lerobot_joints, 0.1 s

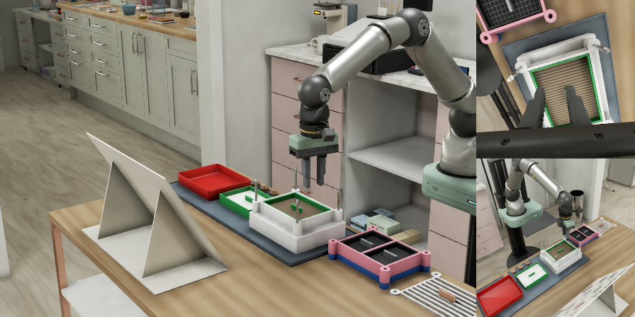R joints 5 37 10 78 -6 66 -72, 639 17 163, 0 1 -100, 98 -21 0, 26. Torso joints 467. Base. Camera 1656 1224 771, -52 -79 -33, -83 56 -2
{"j1.pos": 4.8, "j2.pos": 36.8, "j3.pos": 9.9, "j4.pos": 77.9, "j5.pos": -6.1, "j6.pos": 66.0, "j7.pos": -72.4, "grip.pos": 24, "t1.pos": 467.2, "forward.pos": 0.0, "left.pos": 0.0, "turn_left.pos": 0.0}

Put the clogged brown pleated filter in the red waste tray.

{"j1.pos": 8.6, "j2.pos": 38.2, "j3.pos": 12.1, "j4.pos": 74.9, "j5.pos": -7.7, "j6.pos": 67.9, "j7.pos": -85.2, "grip.pos": 24, "t1.pos": 467.2, "forward.pos": 0.0, "left.pos": 0.0, "turn_left.pos": 0.0}
